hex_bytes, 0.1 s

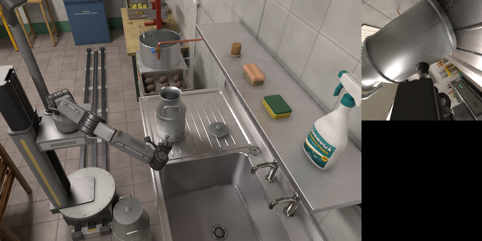R -55 1011 956, 15 19 97, -29 95 -14, 40. Camera 1992, 1 68 73, 100 -2 0

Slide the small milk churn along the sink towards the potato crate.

80681881F8567FF80F000
